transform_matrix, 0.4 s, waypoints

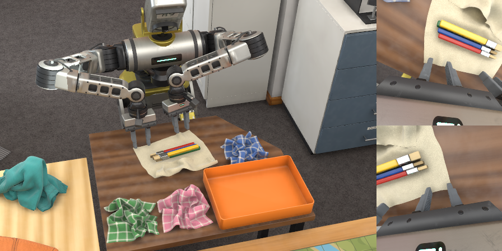R 364 -158 824, 20 1 -98, 6 -100 0, 38. L 340 -3 842, 20 6 -98, 25 -97 -1, 32. Base. Camera 1727 -407 2164, -71 22 -67, 28 96 2
right matrix: 0.977 0.061 0.203 0.364 0.060 -0.998 0.013 -0.158 0.203 0.000 -0.979 0.824; gripper: 0.038
left matrix: 0.947 0.250 0.203 0.340 0.243 -0.968 0.059 -0.003 0.212 -0.006 -0.977 0.842; gripper: 0.032
base: 0.000 0.000 0.000

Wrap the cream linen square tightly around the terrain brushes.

right matrix: 0.977 0.061 0.202 0.364 0.059 -0.998 0.012 -0.161 0.203 0.001 -0.979 0.822
left matrix: 0.947 0.249 0.204 0.343 0.242 -0.968 0.058 -0.009 0.212 -0.005 -0.977 0.842
